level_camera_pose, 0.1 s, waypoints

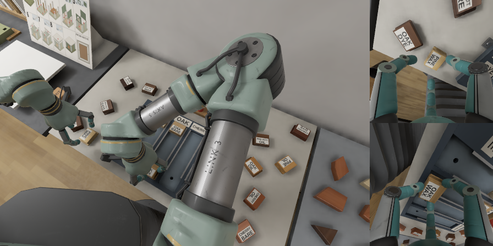R -125 597 150, 6 100 -3, 49 0 87, 46, tips 0 -25 145, 31 15 147, -30 15 147. L -384 596 288, 0 100 0, 85 0 52, 67, tips 0 42 147, 36 -21 147, -36 -21 147. Base. Camera 655, -2 88 47, 100 2 0
R469649287506600497549500587046t500500500i500500500m500500500 L404649322500600500585500552067t500500500i500500500m500500500 B500500500

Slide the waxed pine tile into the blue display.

R469649288506600496550500587031t500505498i483495495m517495495
